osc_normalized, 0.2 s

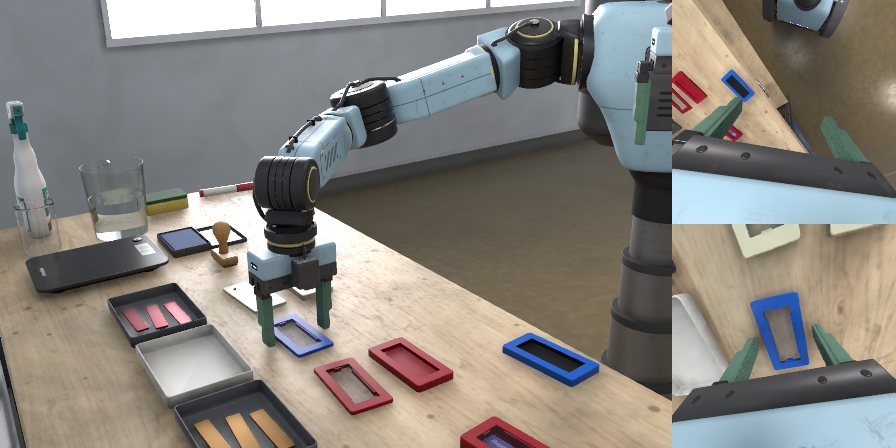R 492 -534 15, 0 -1 -100, -74 67 -1, 76. L 419 -49 278, 0 0 -100, 0 100 0, 110. Camera 1305 -231 475, -90 -27 -34, -27 96 -5

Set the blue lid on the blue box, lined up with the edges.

[0.001, 0.002, 0.000, 0.000, 0.000, 0.000, 0.35, 0.000, 0.000, 0.000, 0.000, 0.000, 0.000, -1.00]
